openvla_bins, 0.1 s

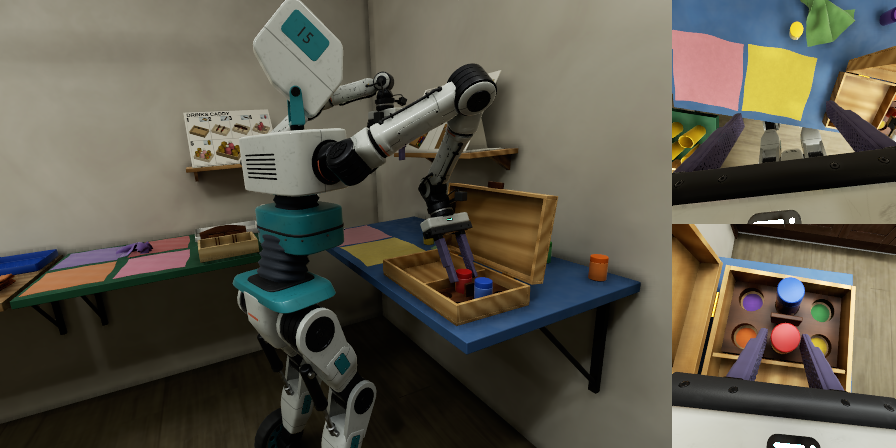R 337 137 916, 24 94 -25, -94 15 -32, 51. L 187 -246 1267, 8 97 23, 65 13 -75, 128. Base. Camera 1234, -8 -97 -23

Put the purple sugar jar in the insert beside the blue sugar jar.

128 123 127 128 128 128 101 128 128 128 128 128 128 255 128 128 128
